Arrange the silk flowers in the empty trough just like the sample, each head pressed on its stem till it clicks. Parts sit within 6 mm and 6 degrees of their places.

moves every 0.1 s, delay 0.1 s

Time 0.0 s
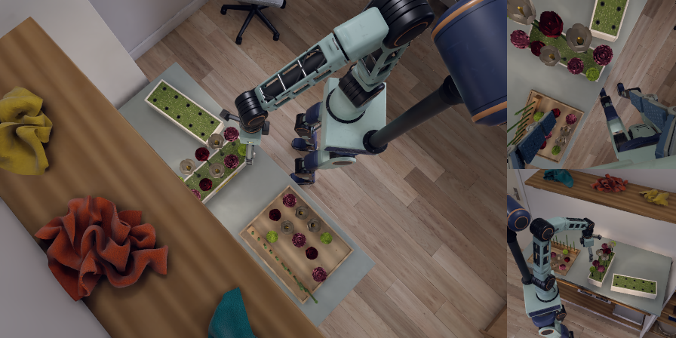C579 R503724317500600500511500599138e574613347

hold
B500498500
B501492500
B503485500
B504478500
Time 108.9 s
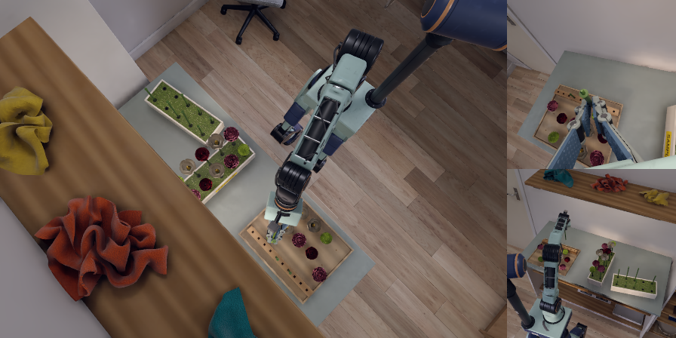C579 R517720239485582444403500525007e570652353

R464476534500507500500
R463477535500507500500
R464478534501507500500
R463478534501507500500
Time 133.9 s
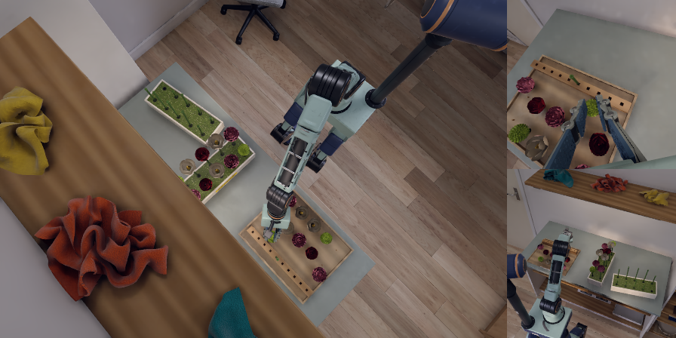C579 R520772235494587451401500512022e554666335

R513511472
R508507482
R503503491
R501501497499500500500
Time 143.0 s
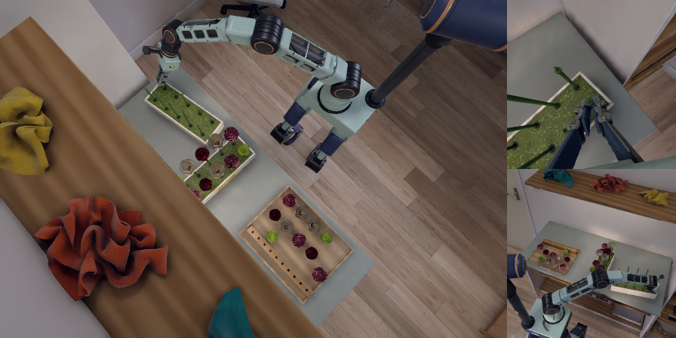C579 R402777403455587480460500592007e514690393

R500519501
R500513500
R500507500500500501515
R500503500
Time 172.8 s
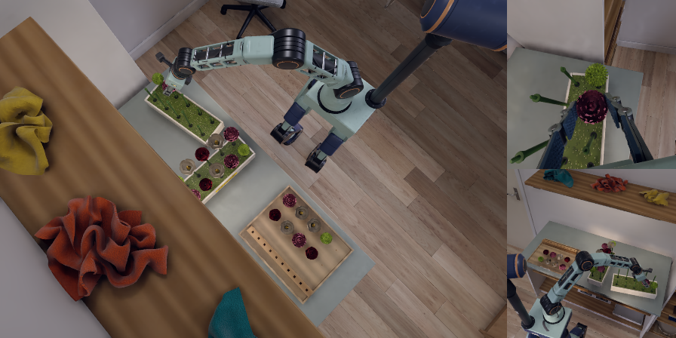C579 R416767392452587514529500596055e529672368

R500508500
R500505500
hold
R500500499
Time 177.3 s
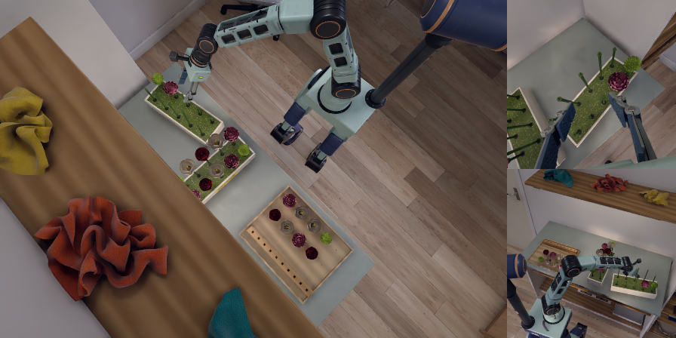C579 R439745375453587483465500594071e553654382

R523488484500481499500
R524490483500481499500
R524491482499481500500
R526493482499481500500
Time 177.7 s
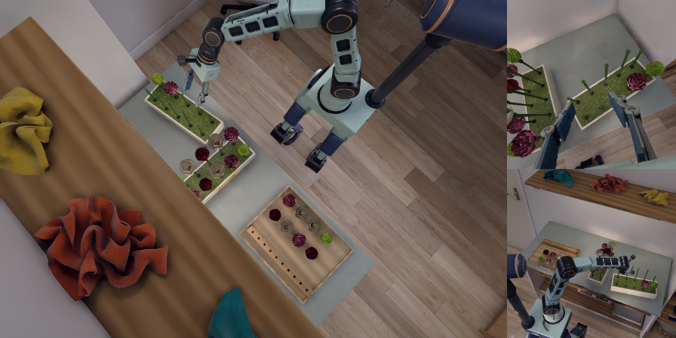C579 R448740368460587471441499581071e560651383

R526495483500482499500
R526496481500481499500
R526497480500481500500
R528498480500481500500
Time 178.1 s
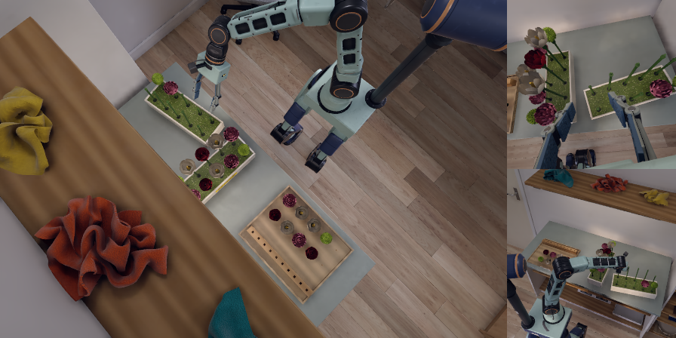C579 R460737360469587461421500561071e565650384

R529499479500481499500
R528501480500482499500
R528502478500482500500
R528503477500482500500
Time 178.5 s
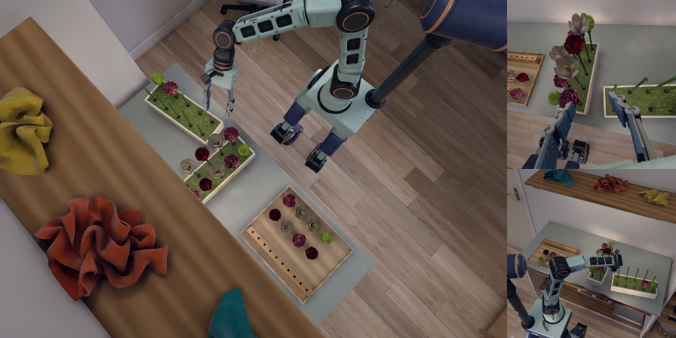C579 R471737352480587454408500539071e568649382

R529505476500482499500
R530507474500481499500
R531508473500481499500
R532510471499481499500
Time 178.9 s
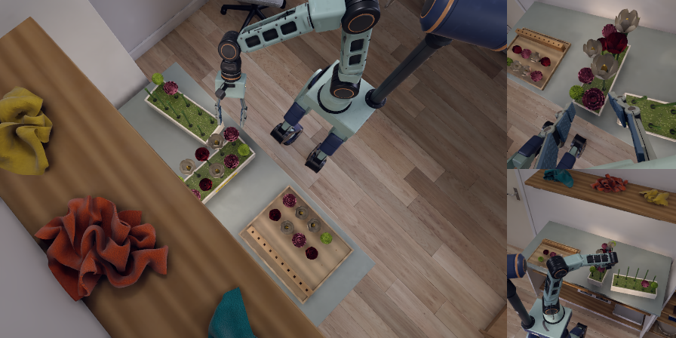C579 R483739341493587451401500513071e570648381

R532512469499482500500
R534514466500482500500
R535516464500482500500
R535518463500483500500
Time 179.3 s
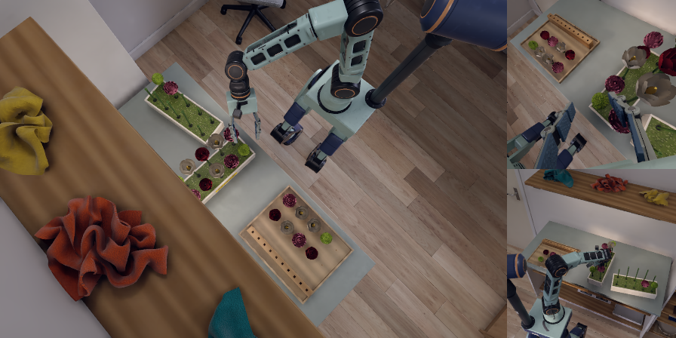C579 R499744326509587451402500481071e571648379

R534519462500485500500
R533519461500491500500
R531520461
R531520461
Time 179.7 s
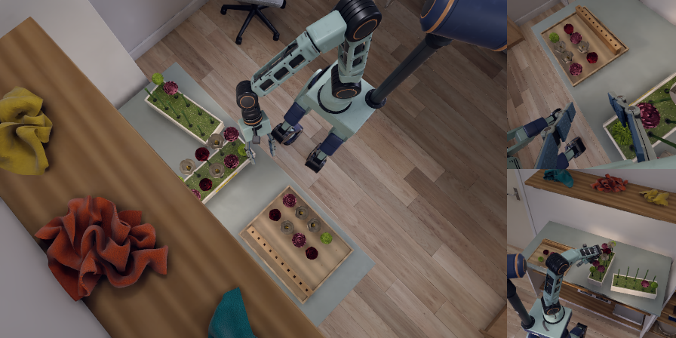C579 R514752309519587454408500461071e569649375

R531521461e492502494
R531522460e488503492
R530521461499500500500e487505488
R531521461
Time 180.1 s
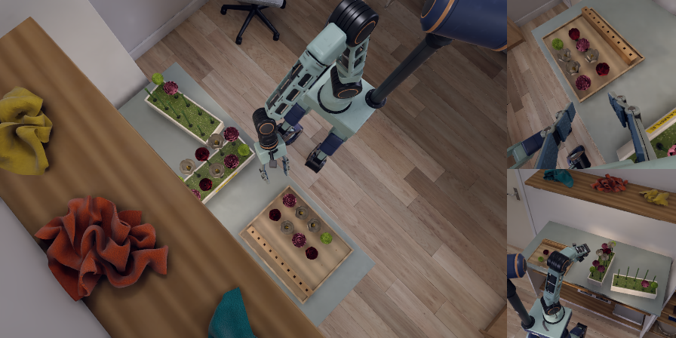C579 R526761294519587455408500461071e566649372

R531521461
R532522460
R532521461
R534520462
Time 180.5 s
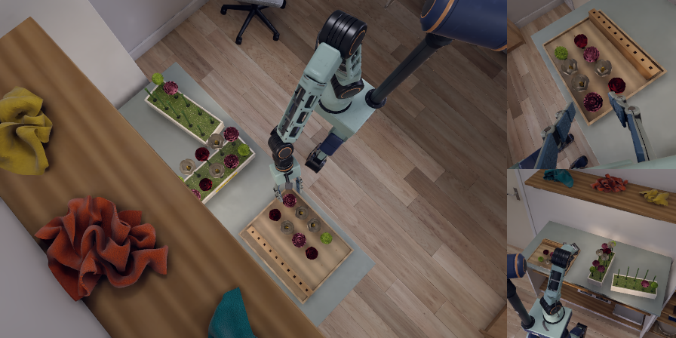C579 R541771275520587454408500460071e559653364

R534519465
R534518468
R532515472
R526512480
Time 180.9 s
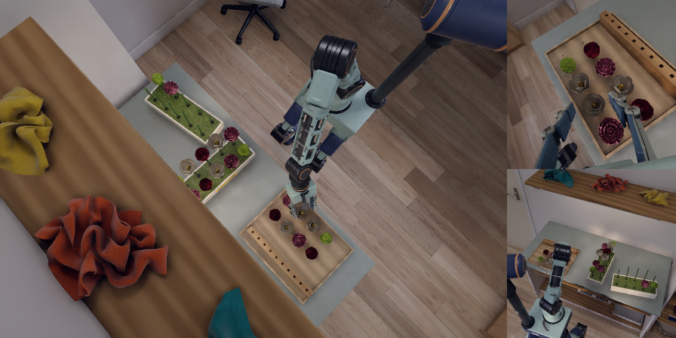C579 R554779261519587455408500460071e556657351

R517508488
R507504494
R502501498500500499500
hold
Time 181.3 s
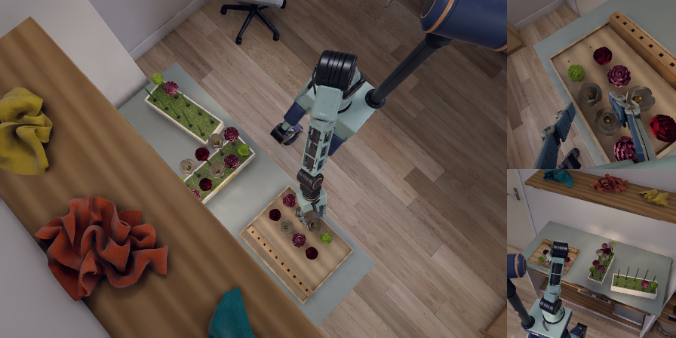C579 R564784253519587454408499460071e557660345

hold
R502507498
R504514495
R505520491
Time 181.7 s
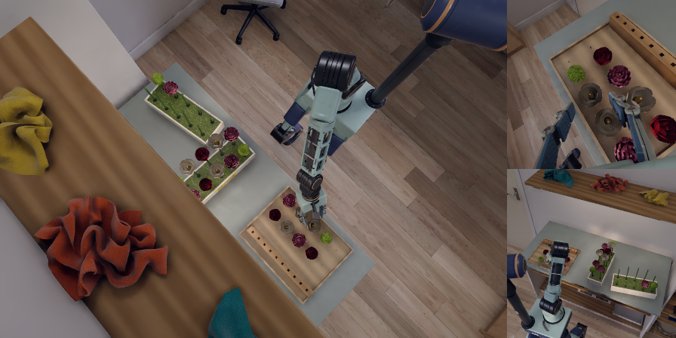C579 R564784253520587454408500461071e556660344

R505522489
R506522488
R505519489
R503514493
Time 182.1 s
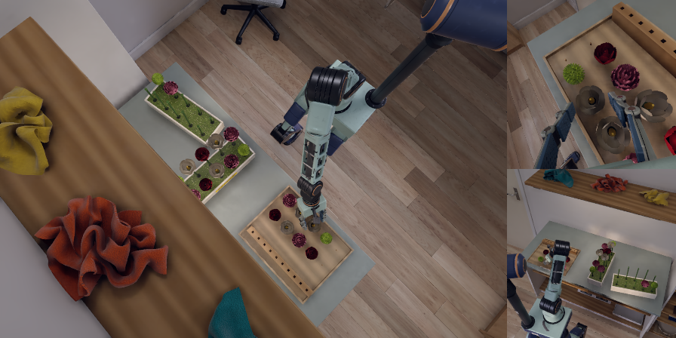C579 R566794248520587454408500460071e552666336

R502510495
hold
R500501499
hold
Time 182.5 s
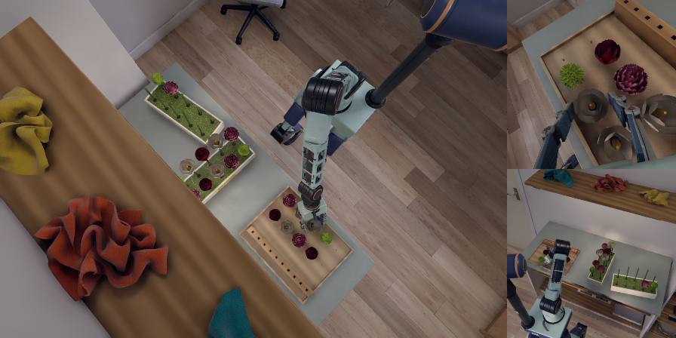C579 R568799245520587454408500460071e551670332

R500500500500500500476
hold
hold
hold
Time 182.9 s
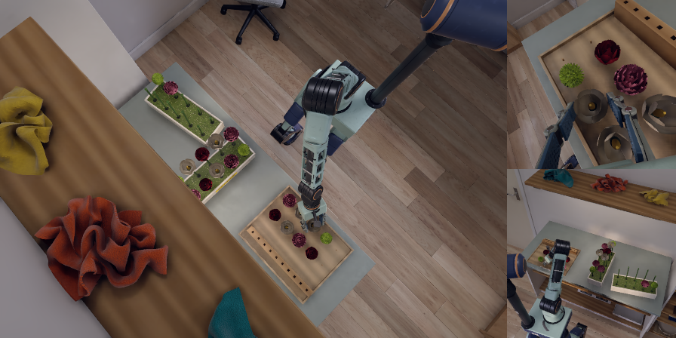C579 R567799245520587454408500460058e551670332

hold
hold
hold
hold
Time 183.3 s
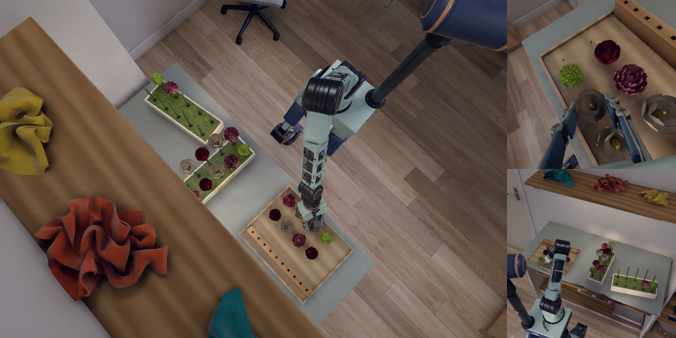C579 R567799245520587454408500460050e551670332

hold
R500490500500500500497
R499479501
R495466505
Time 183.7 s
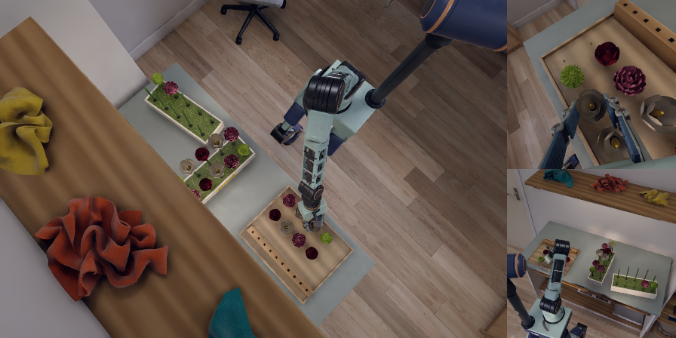C579 R567796245520587454408500460048e552669333

R489459510
R480457517
R473463524500500500500e512480535
R468468529
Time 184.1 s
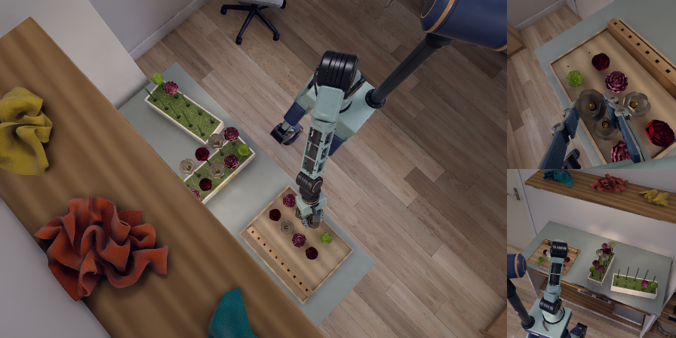C579 R561779251519587454408500461048e558659344

R468473532
R465476533500501500500
R465478534500502500500
R465479535501503500500
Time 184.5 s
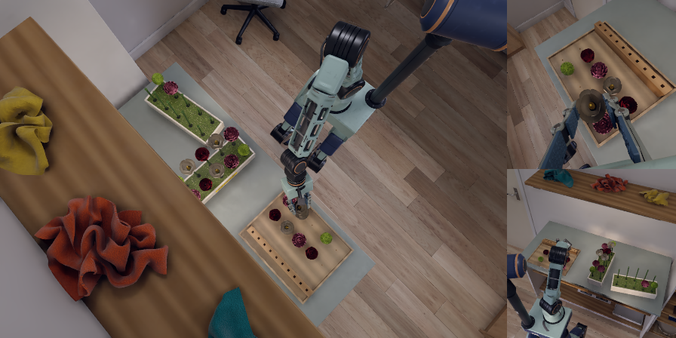C579 R547767265519586453408500462048e563653359

R464479536501505500500
R465480536500506500500
R464480537500506500500
R466481537501507500500
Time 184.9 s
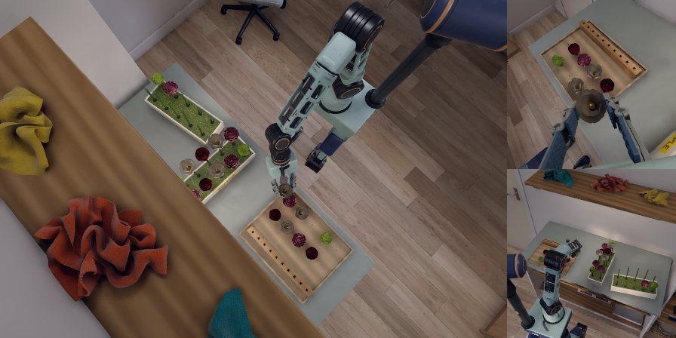C579 R531757282515586452405500469048e570649368

R467482537501507500500
R466481538500508500500
R465481539500509500500
R467482539501509500500
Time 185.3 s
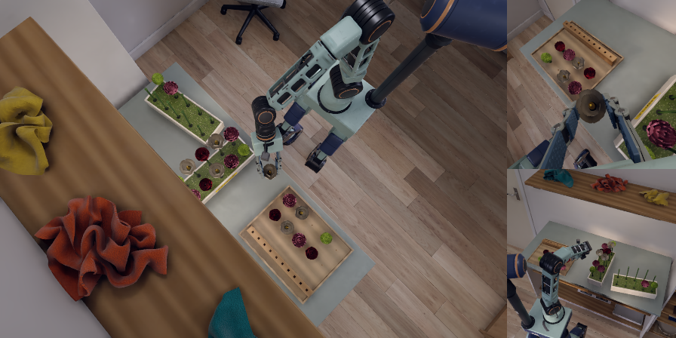C579 R517749298510586450402500481048e575647373

R468483539501509500500
R468483540501510500500
R468484540501511500500
R468485541500512500500
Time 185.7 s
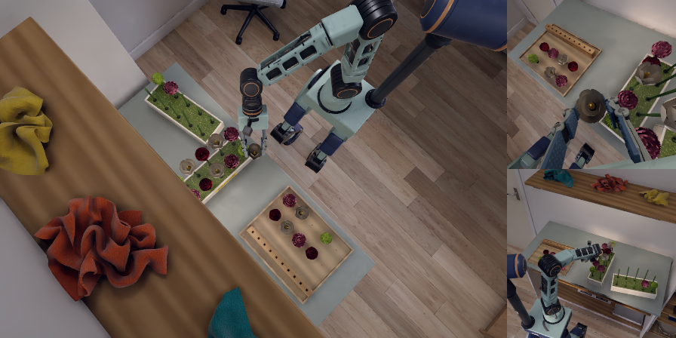C579 R505742314503587450400500493048e578647376

R467487541500513500500
R466490541500513500500
R466492541501514500500
R465495541501514500500
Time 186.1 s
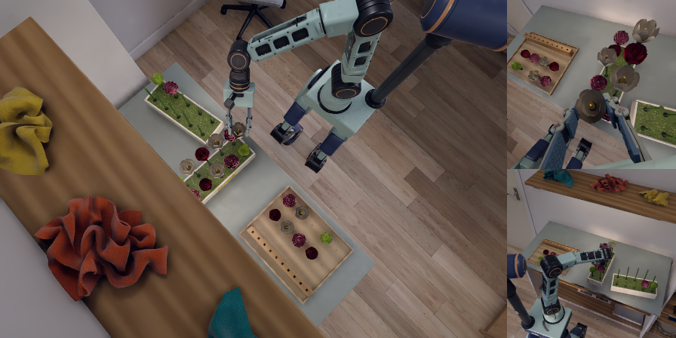C579 R490736332494586450401500512048e577647378

R463498541500515500500
R461502539500515500500
R461505537500514501500
R460508535500514501500
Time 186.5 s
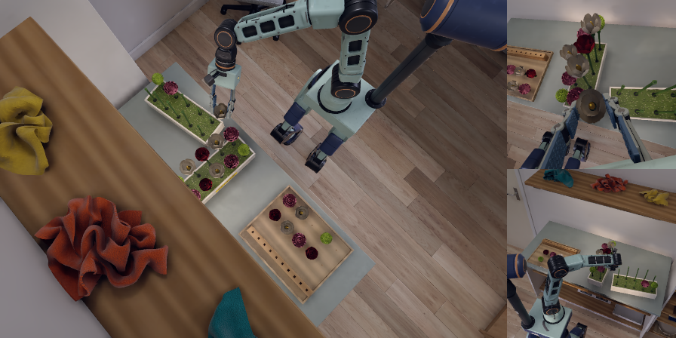C579 R472735352483587453407501536048e569648381

R459510534500514500500
R457512532501513500500
R456514530501512501500
R456515528500512501500
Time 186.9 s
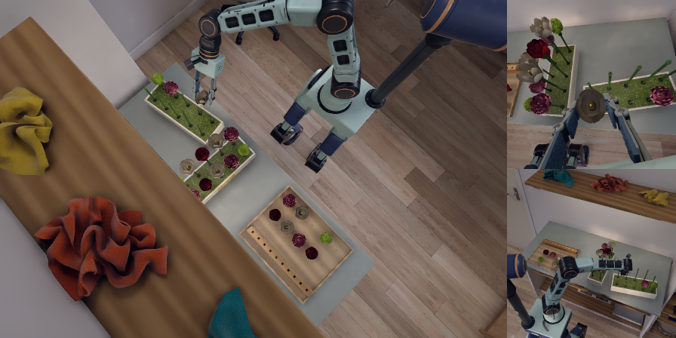C579 R456739365475587457414501552048e557653384

R457516526500512501500
R459516523500511501500e472517509
R463515519500511501500e474517508
R471512515500509501500
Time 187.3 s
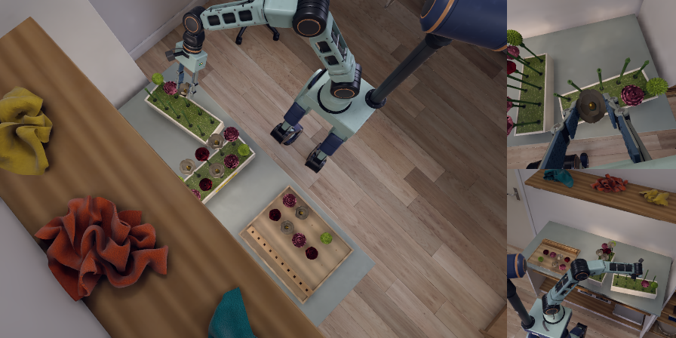C579 R436747378467587463426501567048e543660388

R482509508501506501500
R492504503501503501500
hold
R500500500
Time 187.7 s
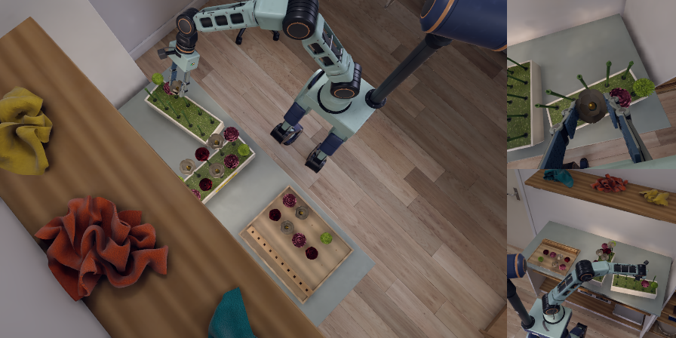C579 R429750381464587466431500572051e537665389

hold
hold
R501504500500500500492
R501508500
